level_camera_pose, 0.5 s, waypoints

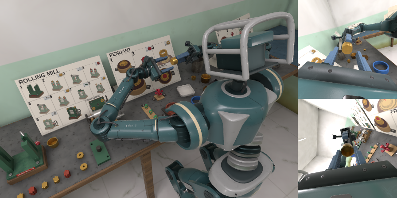R 122 513 877, -87 1 -50, -24 86 44, 39. L 72 513 848, 87 0 49, 42 50 -76, 56. Base. Camera 748, -4 67 74, 100 6 0
R530628469413501450476586544039 L518628462587500549542550424056 B500500500

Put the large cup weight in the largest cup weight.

R528631468413501450475586544029 L478639440571540558548532418063
